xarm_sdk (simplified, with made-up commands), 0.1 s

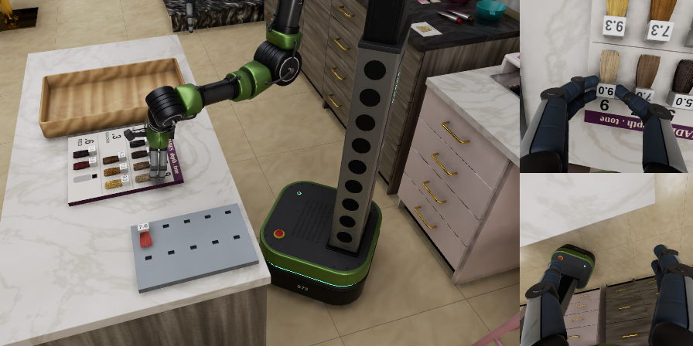R 663 -179 98, 2 1 -100, 47 -88 0, 126, tips 0 -75 146, 12 74 147, -12 74 147. L 357 593 34, 10 24 -97, 66 -74 -11, 21, tips 0 19 145, 12 -19 146, -12 -20 146. Base. Camera -258 1334 845, 29 -69 -67, -92 -38 0
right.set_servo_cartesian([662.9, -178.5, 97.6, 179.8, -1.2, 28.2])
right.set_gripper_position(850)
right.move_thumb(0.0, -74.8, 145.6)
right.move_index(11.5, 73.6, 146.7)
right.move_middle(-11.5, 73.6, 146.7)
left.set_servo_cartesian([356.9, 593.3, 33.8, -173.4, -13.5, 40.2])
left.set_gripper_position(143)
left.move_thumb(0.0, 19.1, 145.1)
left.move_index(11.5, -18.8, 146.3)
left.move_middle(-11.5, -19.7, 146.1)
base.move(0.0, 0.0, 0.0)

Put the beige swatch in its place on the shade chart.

right.set_servo_cartesian([663.1, -178.3, 97.7, 179.7, -1.2, 28.2])
left.set_servo_cartesian([357.0, 593.4, 33.9, -173.4, -13.3, 40.2])
left.set_gripper_position(43)
left.move_thumb(0.0, 14.9, 144.0)
left.move_index(11.5, -14.6, 145.2)
left.move_middle(-11.5, -16.5, 145.0)
base.move(-0.1, -0.1, 0.0)
